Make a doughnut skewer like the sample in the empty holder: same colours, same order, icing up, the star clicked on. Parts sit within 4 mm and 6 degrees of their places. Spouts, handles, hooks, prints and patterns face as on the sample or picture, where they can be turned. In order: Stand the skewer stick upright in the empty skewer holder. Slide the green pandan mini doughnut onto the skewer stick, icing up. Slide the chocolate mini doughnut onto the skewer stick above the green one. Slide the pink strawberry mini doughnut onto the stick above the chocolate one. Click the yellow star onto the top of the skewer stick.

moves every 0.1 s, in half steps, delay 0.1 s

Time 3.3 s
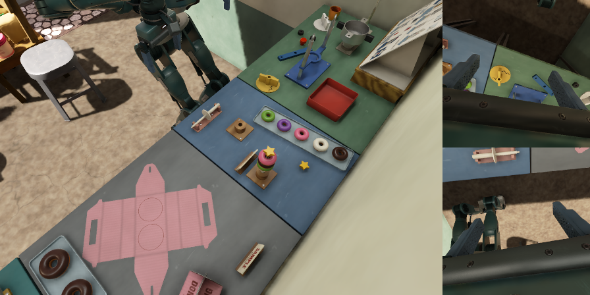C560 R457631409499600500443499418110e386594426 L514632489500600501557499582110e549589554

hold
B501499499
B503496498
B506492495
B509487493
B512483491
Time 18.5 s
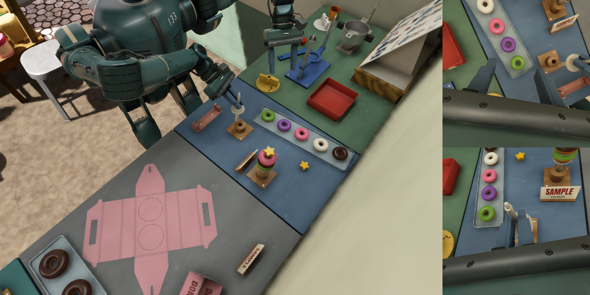C560 R519667393567565464453500412007e447597355 L551648415511587451402500478062e552620514

R512532498
R504534499
R500534500
R500530500
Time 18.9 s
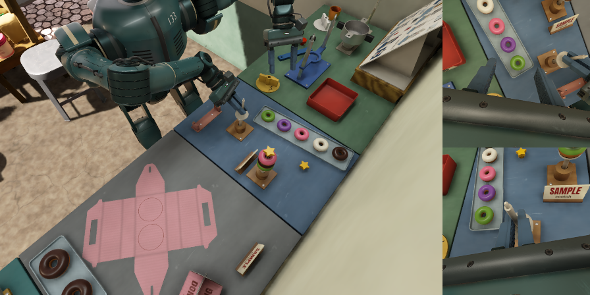C560 R520675393568564464453500412007e450602355 L551648415511587451402500478062e552620514

R500518500
hold
hold
hold
R500500500500500498527 L499520496502500500500
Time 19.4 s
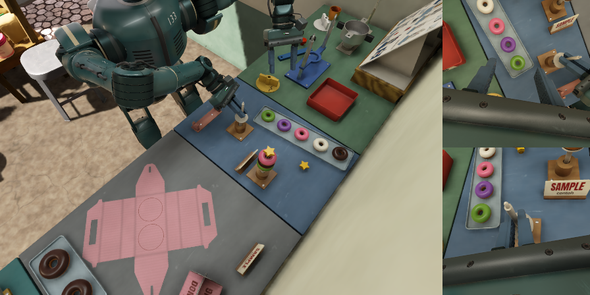C560 R520677393568564464453500412007e451603356 L551648415511587451402500478062e552620514

L495544491506500501500
L494572487512500502500
R498498502 L491594482515500505500
R485486508 L489608480517500505500
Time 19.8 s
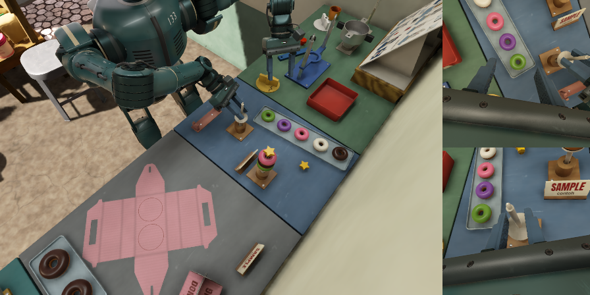C560 R520677393568564464453500412034e451603355 L550660413510590457402500478062e554620509

R469472513 L489612480518500503500
R454458509 L491606480516500503500
R444452497 L493592483514500502500e519504446
R447458463 L494570489512500502500e513502456
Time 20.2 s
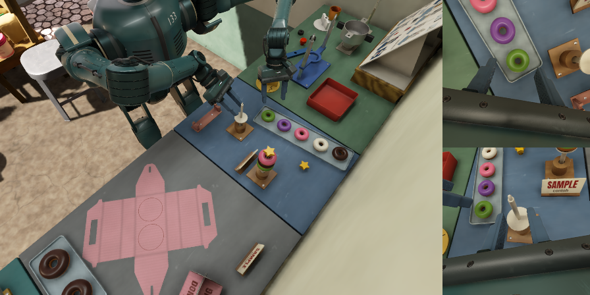C560 R513670394568564464453500412034e446597353 L548683408507595469402500479062e559621497

R457470428 L495544493508500501500e507502467
R463478403 L497520495
R467482391 L500504498
R466484387 L500500500
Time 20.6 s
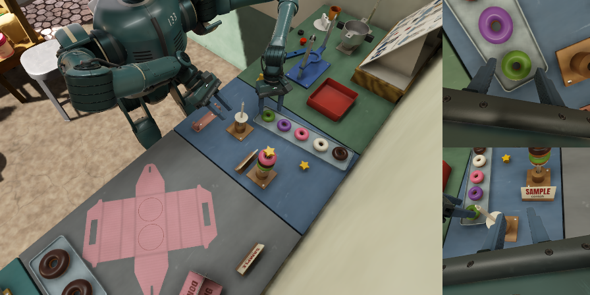C560 R503663378568564464453500412034e424593341 L547692407506596473402500479062e560621493

R466486387e383496461
R469486394e391500472
R471486402500500500500e401502484
R479490428
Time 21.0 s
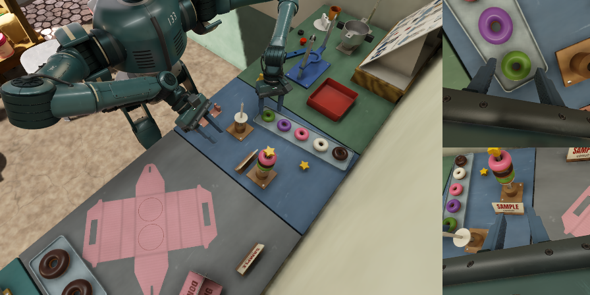C560 R496660354568564464453500411034e400593334 L547692407506596473402500479062e560621493

R488492451
R494496477
hold
R500502500
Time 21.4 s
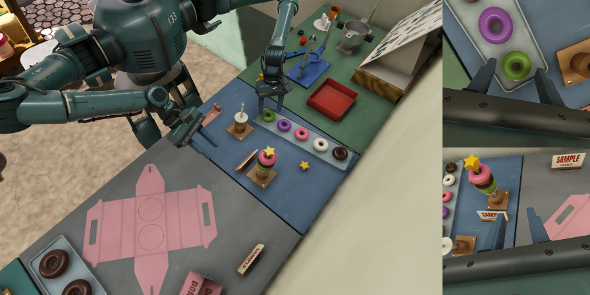C560 R494659345568564464454500411034e394594334 L547692407506596473402500479062e560621493

hold
L500504500
L498518500500496500500
L498532498500492500495
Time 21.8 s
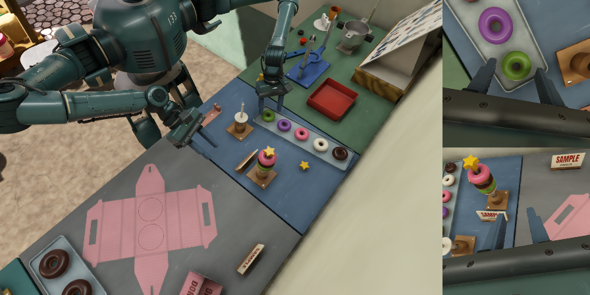C560 R494659345568564464453500411034e394594334 L547692407506596473402500478062e560621492

L498536498
L500532500
L500520500
hold
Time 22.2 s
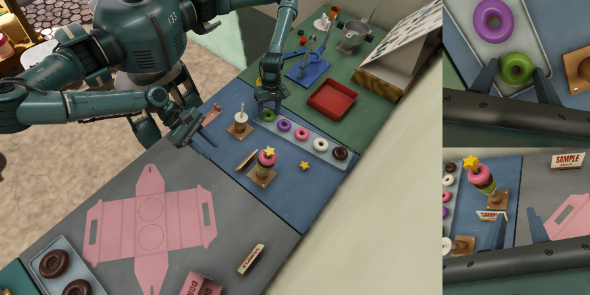C560 R494659345568564464453500411034e394594334 L546699407507596473403500475057e561623491

hold
L500498500500500500493
hold
L500500500
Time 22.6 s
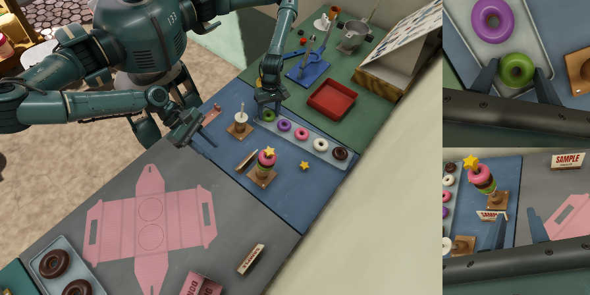C560 R494659345568564464453500411034e394594334 L546700407507596473403500475055e561623490

hold
hold
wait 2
L500500500500500500497
hold
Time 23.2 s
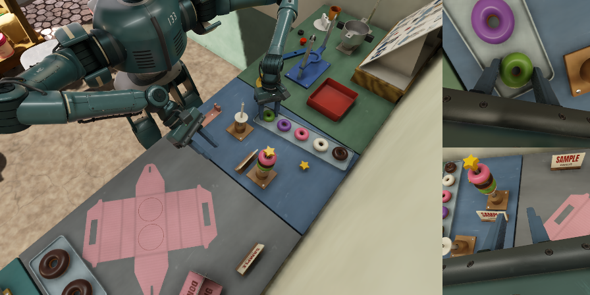C560 R494659345568564464453500411034e394594334 L546700407507596473403500475049e561623490

hold
L500500500500500500496
L500500500500500500509
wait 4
L498482500
L496462499500504500500
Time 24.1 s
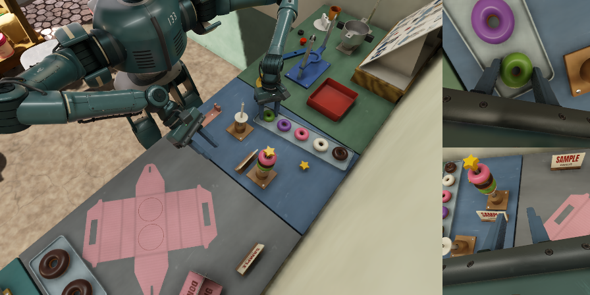C560 R494659345568564464453500411034e394594334 L546698407507596473403500475050e561623491

L486438498500510500500
L476420496500516500500
L463410492500524500500
L451410490500534500500
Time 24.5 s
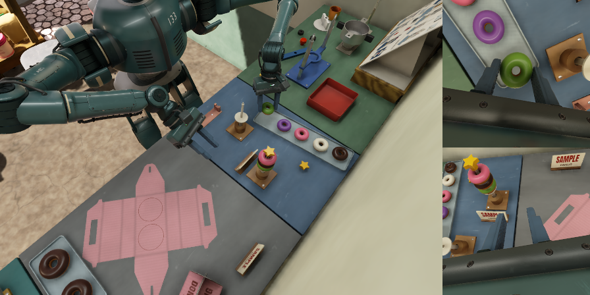C560 R494659345568564464453500411034e394594334 L540680405503596472400500490049e560619492

L441412488500540500500e499462482
L437418488500544500500
L435426487500544500500
L441440490502540500500
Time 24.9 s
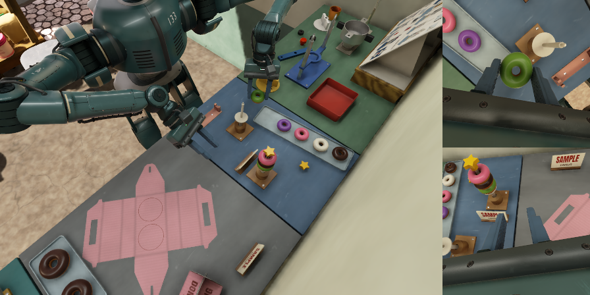C560 R494659345568564464453500411034e394594334 L527662403494596473403501523049e560611487

L455456493502532500500
L471472493500520502500
L487488496500510502500
L496496499
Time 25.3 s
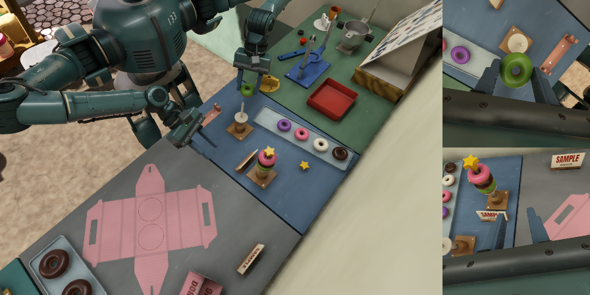C560 R494659345568564464453500411034e394594334 L521657402490596474406500535049e560608483

L500500500
hold
L501500496
L493500479
L486502461
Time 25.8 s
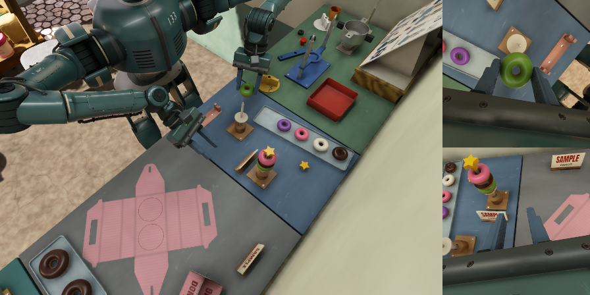C560 R494659345568564464453500411034e394594334 L521657401490596474406500535049e560608481

L484516459
L487532466e498494461
L493548481e502506478
L499560494
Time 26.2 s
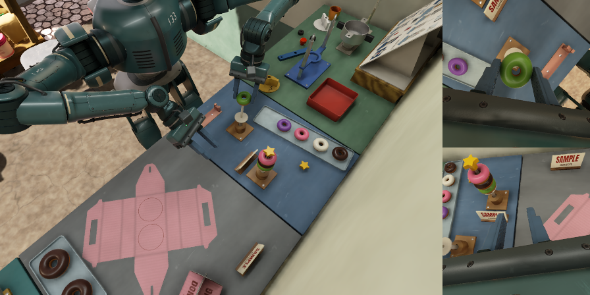C560 R494659345568564464453500412034e394594334 L518662393490596475406500535049e560607472

L502568500
L502566500
L500556500
L500540500500500500520
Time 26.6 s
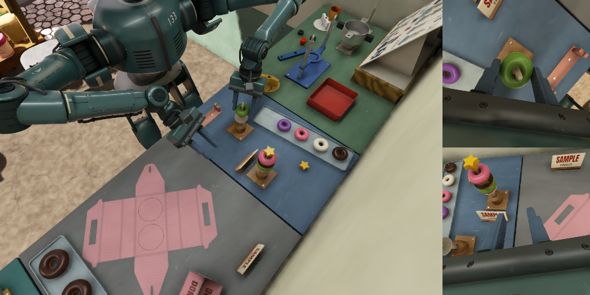C560 R494659345568564464453500411034e394594334 L518676393490596475406499535049e561613471

L500520500
hold
hold
hold
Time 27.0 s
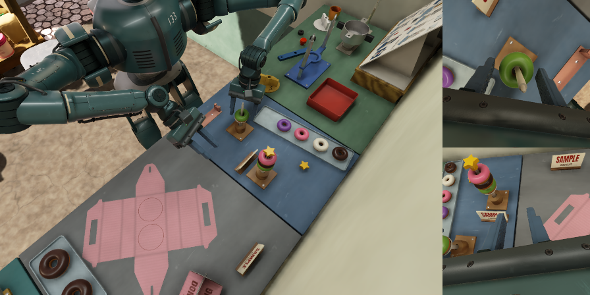C560 R494659345568564464453500411034e394594334 L518680393490596474406499535069e561615471

hold
hold
L500500500
hold
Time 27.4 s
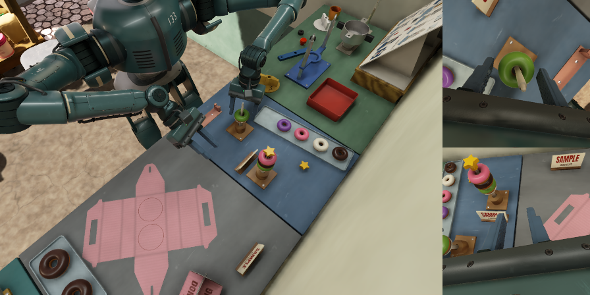C560 R494659345568564464453500411034e394594334 L518680393490596474406500535069e561615471

L503494509
L508484524
L519470544
L530458562498498500500
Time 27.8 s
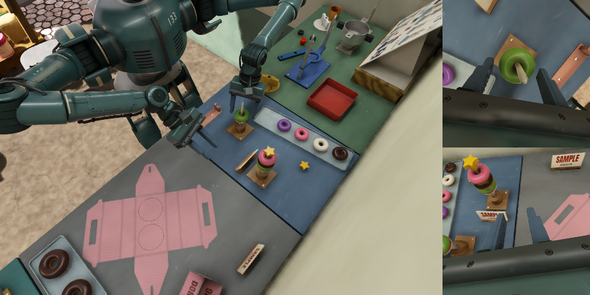C560 R494659345568564464453500411034e394594334 L519678396490596475406500535069e561614477

L543458558
L559470538498496500500
L574488506496492501500e492506549
L589508476494488501500e497506516
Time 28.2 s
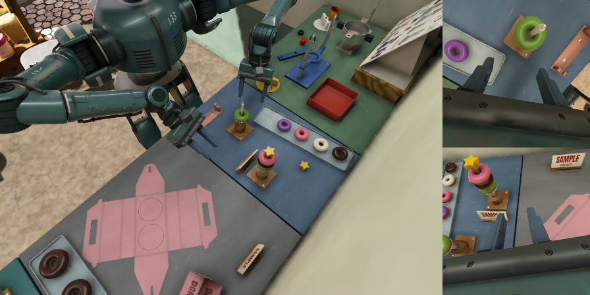C560 R494659345568564464454500411034e394594334 L530670406491596472405500533069e560616493

L597520455492486501493e503508492
L598526445492486501500e506506475
L598526443492486501500
L597526443492486501500
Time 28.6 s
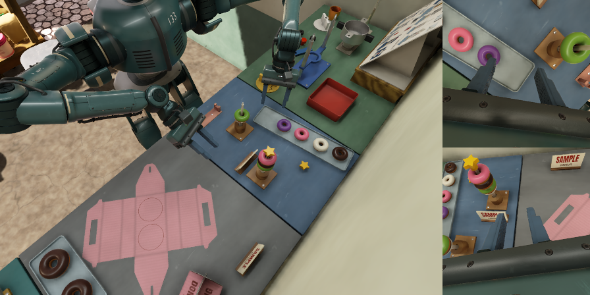C560 R494659345568564464453500412034e394594334 L554675395493594465402500522062e561617489

L597528441492486501500
L597528441490486498500
L597526441490486498500
L597526441490486500500
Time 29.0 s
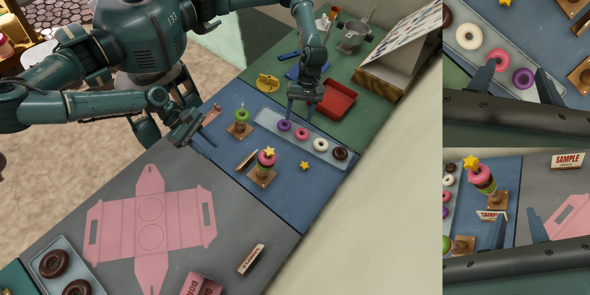C560 R494659345568564464453500412034e394594334 L572681385496592460401501513062e562621478

L597528441492486501500e499518429
L597528439492486501500e495522422
L591524442490486498500e489526419
L586524447492488499500
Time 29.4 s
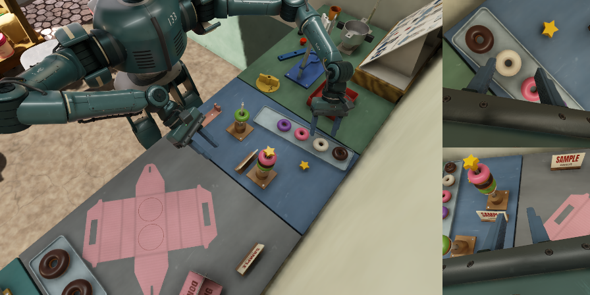C560 R494659345568564464453500412034e394594334 L593686372499589454400500503062e561626462

L572520455494490499500
L550516466494492499500
L528508478496494499500
L512504490
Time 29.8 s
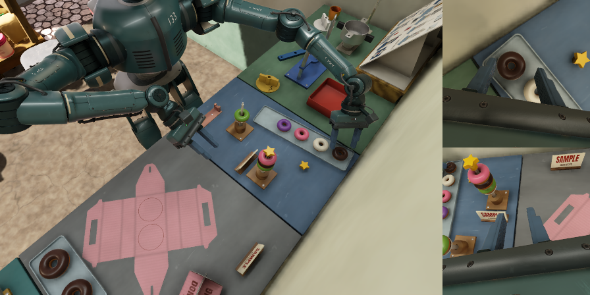C560 R494659345568564464453500412034e394594334 L607691364502587451400500496062e557631447

hold
hold
hold
L496520499
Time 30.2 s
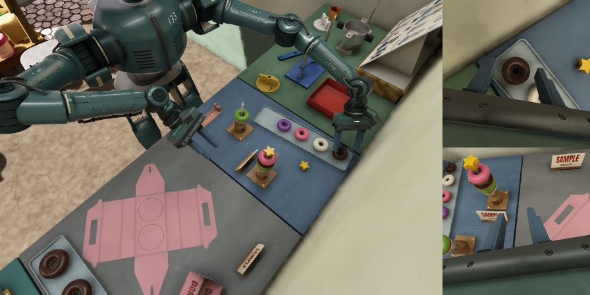C560 R494659345568564464453500411034e394594334 L607691364502587450400500496062e556631446

L492540497500500500495
L494548497
L498540498
L500524500
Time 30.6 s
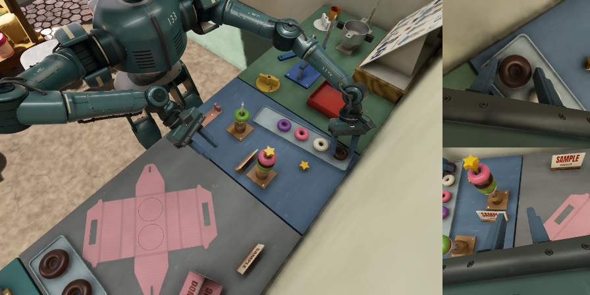C560 R494659345568564464453500411034e394594334 L606700363502587450400500496057e555636444

hold
hold
L500500500500500500492
hold
hold
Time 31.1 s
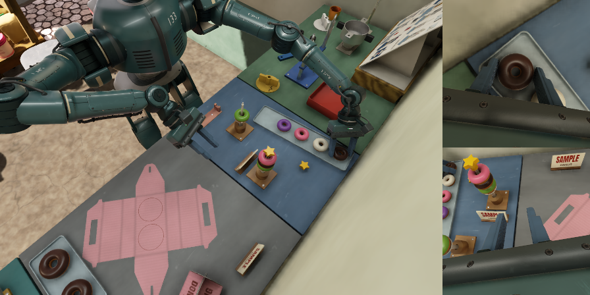C560 R494659345568564464453500411034e394594334 L606701363502587450400500496054e555637444

hold
hold
hold
hold
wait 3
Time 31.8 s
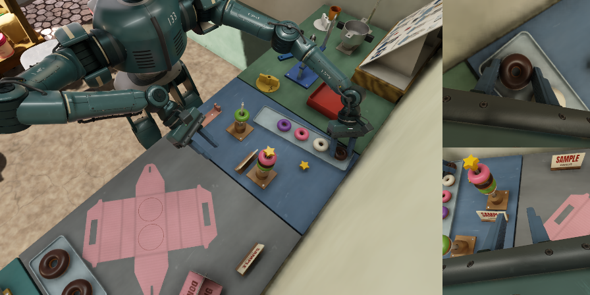C560 R494659345568564464453500411034e394594334 L606701363502587450400500496050e555637444

L496478501500502500500
L489454504500504500500
L471428514500510500500
L450416522500518500500
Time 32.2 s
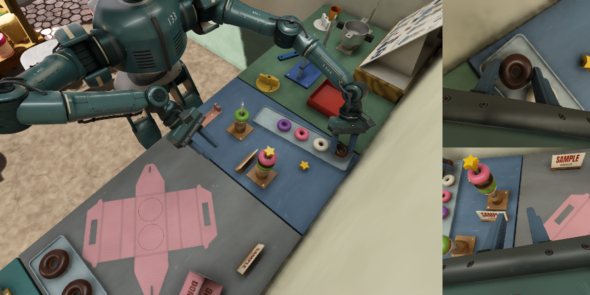C560 R494659345568564464454500411034e394594334 L602689365500587450400500501050e558631451

L428418533500526500500
L410430540500532502500
L397444546500536502500
L391454547500538500500
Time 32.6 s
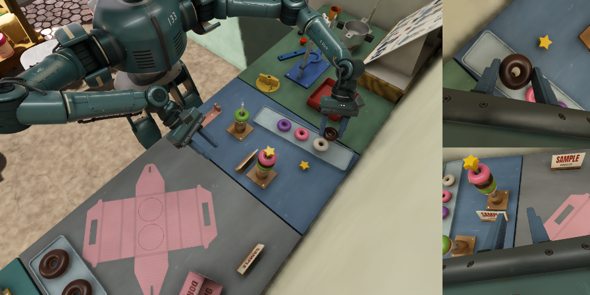C560 R494659345568564464454500411034e394594334 L585676373490586451402500521050e562623469

L389460549502540500500e500476561
L389464549502542502500
L386466550502542502500
L386466550500540502500
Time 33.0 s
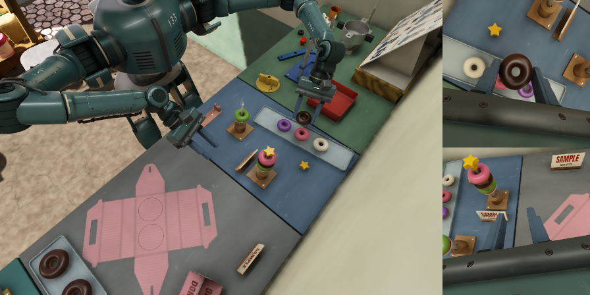C560 R494659345568564464453500411034e394594334 L561668383476587456413500549050e562619481

L386464550500540500500
L389466549502542500500
L395468546502540502500
L404470543500536502500e498490514
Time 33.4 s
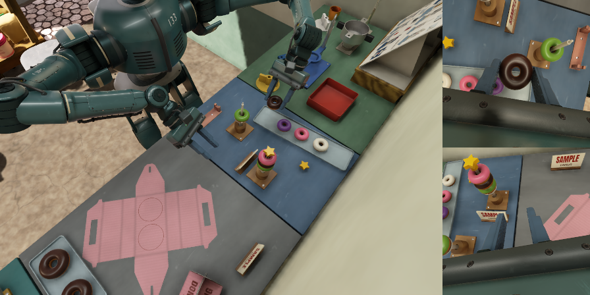C560 R494659345568564464453500411034e394594334 L538660394464587465431500572050e561618487

L425476534500528502500e498490510
L450484522502518500500e500490502
L476494510502508500500
hold
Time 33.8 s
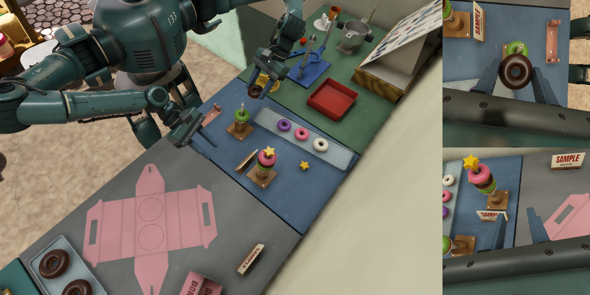C560 R494659345568564464453500411034e394594334 L526656399460587471442500581050e561616488

L500500500500502502500
hold
hold
L484500489
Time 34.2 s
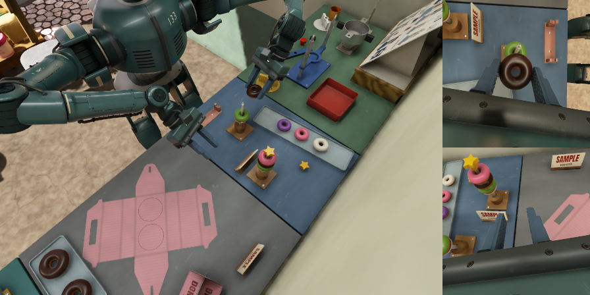C560 R494659345568564464453500411034e394594334 L526656399459587471442500582050e561617488

L467502478
L458508471
L460514471
L473532481
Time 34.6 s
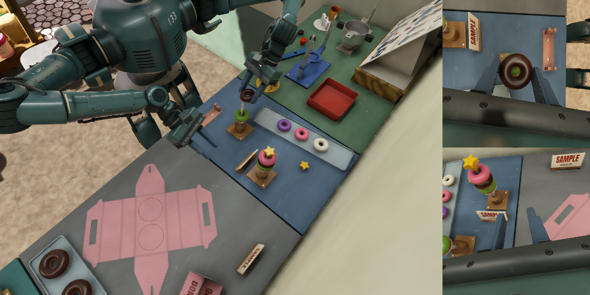C560 R494659345568564464453500411034e394594334 L518658393459587471442500582050e562616481

L487550492
L498558498
L502558500
L502548500e500512498
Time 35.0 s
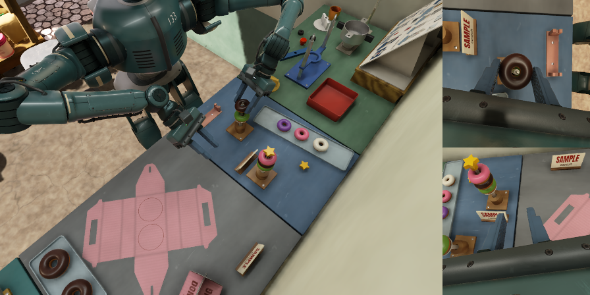C560 R494659345568564464453500411034e394594334 L517670392459587471442500582050e562620480

L500534500500498500519e500502500
L500516500e500504500
L500504500e500502500
hold
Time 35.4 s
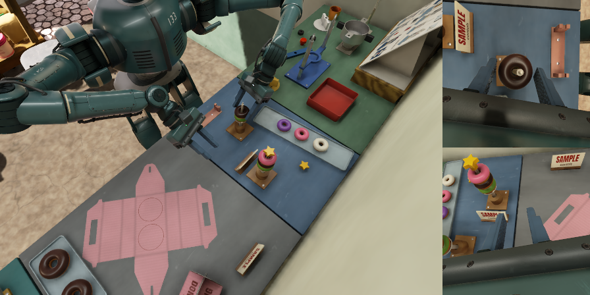C560 R494659345568564464453500411034e394594334 L517674392459587471442500581069e562621480

hold
hold
L516488511
L535474524
L559462536500502498500
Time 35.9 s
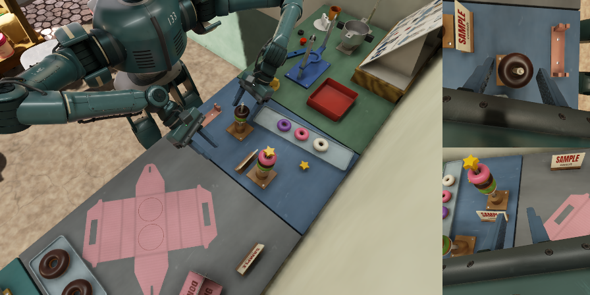C560 R494659345568564464453500411034e394594334 L520672395459587471442500581069e562620483

L579460539501506496500
L593480525503510494500
L598508506503516492500
L598540482506522489500
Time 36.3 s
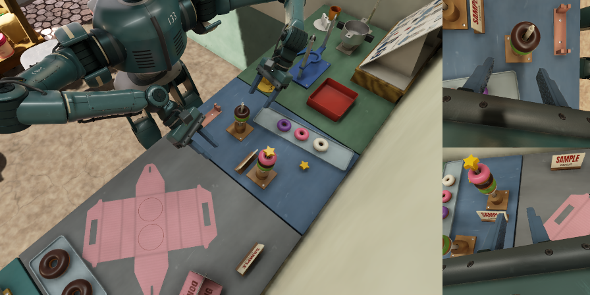C560 R494659345568564464453500411034e394594334 L537667400460588474446501584069e561621489

L595562465507524485493e509506435
L592572456507524483500e505504418
L590572456507526483500
L588568458507524483500
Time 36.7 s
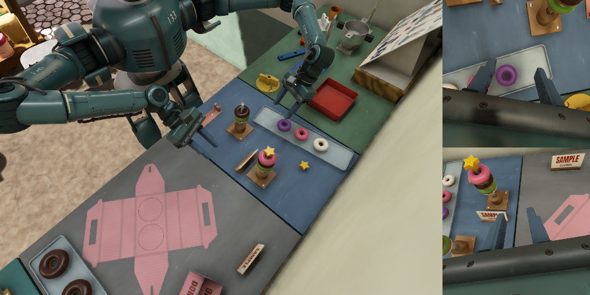C560 R494660345568564464453500412034e394594334 L558680393465593485463501593062e562623472

L579562460505522485500
L562550470504518488500
L540532480503512492500
L520516489501506494500
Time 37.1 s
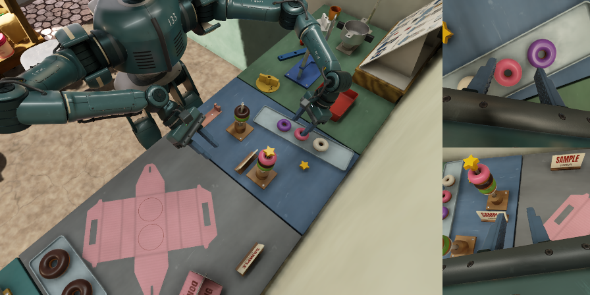C560 R494659345568564464453500412034e394594334 L573692386471596494477499597062e560627457

hold
L500502500
hold
L500504500
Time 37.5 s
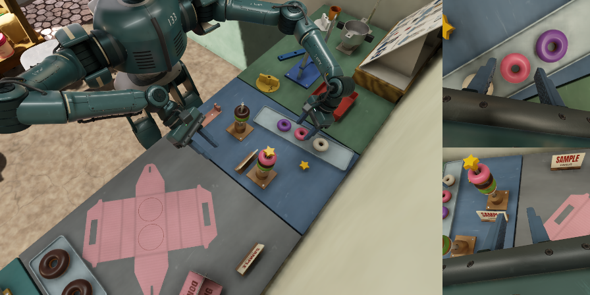C560 R494659345568564464453500411034e394594334 L574693386473596494479500598062e560627457

L504516501
L506528501500500500495
L504532501
L502530500
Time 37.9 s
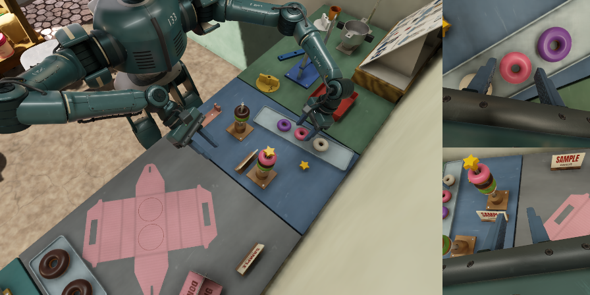C560 R494659345568564464453500411034e394594334 L575697386473596494479500598057e560629456

L502518500
L500506500
hold
L500500500500500500492
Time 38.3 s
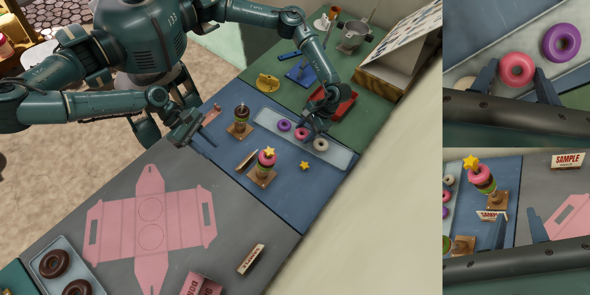C560 R494659345568564464453500411034e394594334 L575700386473596494479500598057e560631456

hold
hold
hold
hold
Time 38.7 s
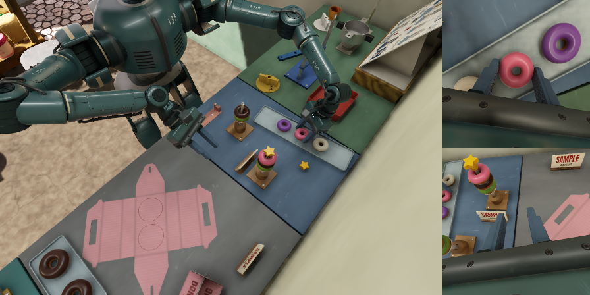C560 R494659345568564464453500411034e394594334 L575700386473596494479500598052e560631455

hold
hold
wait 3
L498480502
L491456503
